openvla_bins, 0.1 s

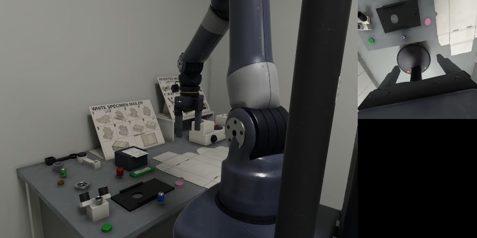R 34 39 851, -2 97 22, 60 -17 78, 100. Base. Camera 1265, 2 -97 -22

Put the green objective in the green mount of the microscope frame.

113 133 121 128 126 127 140 128 128 128
